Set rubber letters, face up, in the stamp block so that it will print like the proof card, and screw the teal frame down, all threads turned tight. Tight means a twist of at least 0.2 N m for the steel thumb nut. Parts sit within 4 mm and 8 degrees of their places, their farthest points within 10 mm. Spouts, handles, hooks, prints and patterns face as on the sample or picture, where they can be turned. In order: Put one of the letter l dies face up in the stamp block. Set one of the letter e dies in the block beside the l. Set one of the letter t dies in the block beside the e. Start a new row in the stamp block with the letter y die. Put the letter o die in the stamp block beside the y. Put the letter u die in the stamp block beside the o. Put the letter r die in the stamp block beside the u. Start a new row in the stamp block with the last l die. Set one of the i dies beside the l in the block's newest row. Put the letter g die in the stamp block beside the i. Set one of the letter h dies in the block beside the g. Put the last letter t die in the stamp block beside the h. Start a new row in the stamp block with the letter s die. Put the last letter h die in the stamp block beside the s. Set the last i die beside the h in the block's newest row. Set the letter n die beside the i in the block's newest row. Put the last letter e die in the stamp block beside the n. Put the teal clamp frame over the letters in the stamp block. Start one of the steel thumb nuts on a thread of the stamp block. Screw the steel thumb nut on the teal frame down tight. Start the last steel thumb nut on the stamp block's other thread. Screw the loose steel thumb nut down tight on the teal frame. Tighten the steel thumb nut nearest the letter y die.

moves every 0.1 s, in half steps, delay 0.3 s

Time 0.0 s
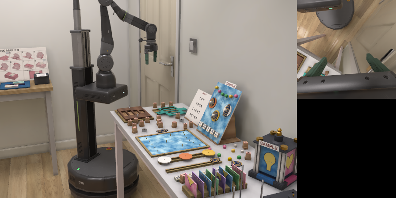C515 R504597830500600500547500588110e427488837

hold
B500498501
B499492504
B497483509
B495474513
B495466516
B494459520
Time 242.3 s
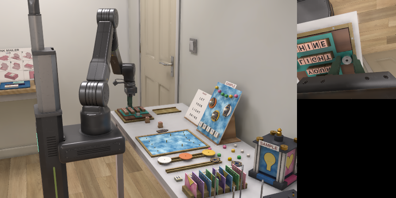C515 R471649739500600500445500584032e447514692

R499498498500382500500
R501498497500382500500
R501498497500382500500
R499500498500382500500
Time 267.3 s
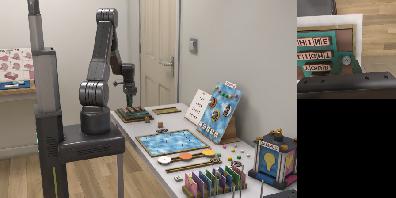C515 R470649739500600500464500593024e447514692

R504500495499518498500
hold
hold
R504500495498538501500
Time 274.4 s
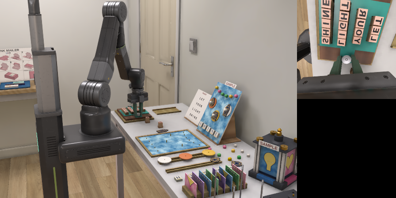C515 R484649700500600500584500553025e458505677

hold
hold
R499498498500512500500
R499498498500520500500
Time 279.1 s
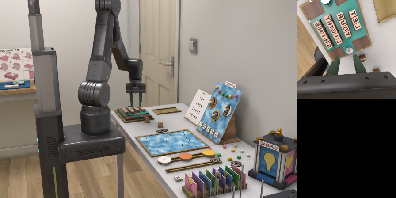C515 R479629698500600500600500502051e449495659

R480458493
R491478496
R496492497
hold
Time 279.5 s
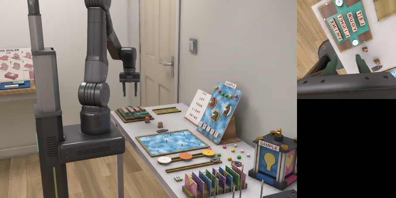C515 R473618696500600500600500502051e442490643

hold
hold
hold
R501500502
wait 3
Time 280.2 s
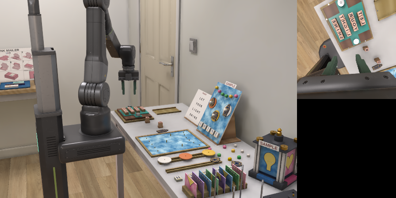C515 R473617696500600500600500502051e442490642

hold
hold
hold
hold
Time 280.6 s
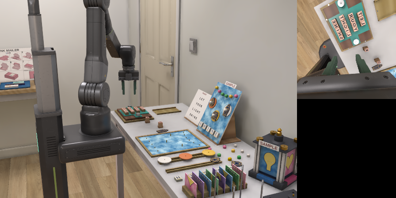C515 R473617696500600500600500502051e442490642

hold
hold
hold
hold
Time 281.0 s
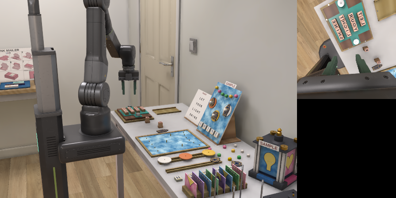C515 R473617696500600500600500502051e442490642

done
